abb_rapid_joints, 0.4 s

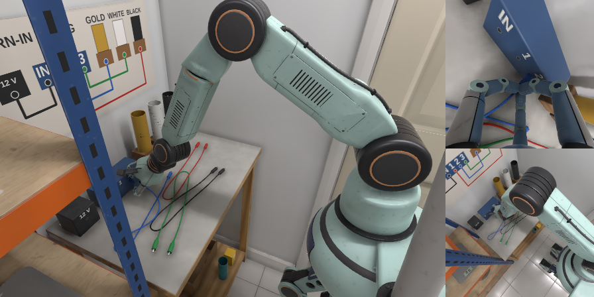R joints -8 42 107 26 -19 44, 616 62 40, 66 -4 -75, 33 -89 33, 1, tips 0 -9 133, 5 3 131, -8 6 133. Torso joints 275. Base. Camera 92 530 627, 35 -74 -57, -91 -42 0
MoveAbsJ [-8.4,42.2,106.9,25.9,-19.4,43.6], vmax, fine, tool0;
g_MoveTo 0.9;
Set_thumb [0.0,-9.2,132.9];
Set_index [5.1,3.1,130.6];
Set_middle [-8.0,6.3,133.2];
Set_torso [275.5];
Set_base [0.0,0.0,0.0];

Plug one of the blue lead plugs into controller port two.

MoveAbsJ [-8.4,42.0,107.1,25.9,-19.5,43.6], vmax, fine, tool0;
g_MoveTo 14.8;
Set_thumb [0.0,-14.8,132.9];
Set_index [12.5,7.3,132.0];
Set_middle [-14.0,7.3,132.2];
Set_base [-0.1,0.0,0.0];
